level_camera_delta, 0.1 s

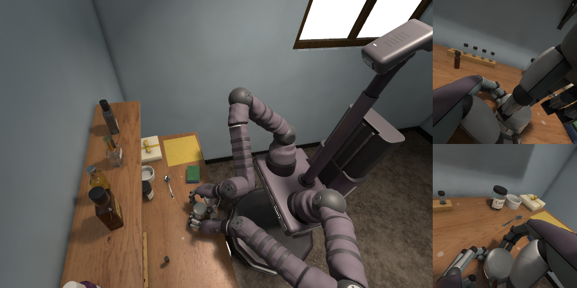R -12 882 401, -16 97 -20, -77 0 63, 54, tips 15 7 140, 24 75 140, 6 77 140, -10 36 58, -23 36 52. L -10 920 397, -39 57 72, 88 0 47, 55, tips 15 -7 140, 24 -77 141, 6 -77 140, -9 -36 58, -23 -35 52. Camera 941, 5 74 67, 100 -7 0

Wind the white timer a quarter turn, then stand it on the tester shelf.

R500500499500500500486t501507500i500496499m500495499r500500500l500500500 L500500500500499500485t503472496i498516497m500515496r500500500l500500500
